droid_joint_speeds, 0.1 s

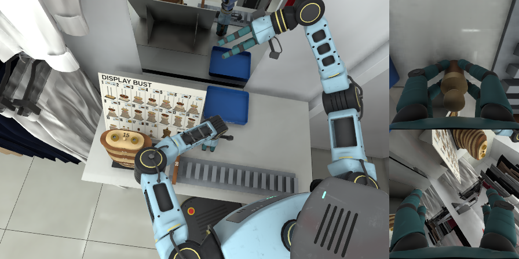R joints 85 33 -47 75 101 -84 -73, 584 -86 475, 23 74 -64, -52 65 56, 112, tips 19 -66 131, 19 66 131, -19 66 131, -19 -66 131. L joints 73 9 -105 83 74 -71 50, 418 -21 23, 0 0 -100, -88 48 0, 12, tips 20 14 129, 19 -15 130, -19 -15 130, -19 15 130. Torso joints 730. Base. Camera 203 226 1006, 28 -20 -94, -35 -93 9

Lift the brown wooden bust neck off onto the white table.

[0.00, 0.00, 0.00, 0.00, 0.00, 0.00, 0.00, 0.00, 0.000, 0.000, 0.000, 0.000, 0.000, 0.000, 0.000, 0.000, 0.000, 0.000, 0.000, 0.000, 0.00, 0.00, 0.00, 0.02, -0.01, 0.00, 0.02, 0.87, 0.000, 0.100, 0.020, 0.000, -0.110, 0.030, 0.000, -0.120, 0.030, 0.000, 0.110, 0.040, 0.000, 0.000, 0.000, 0.00]
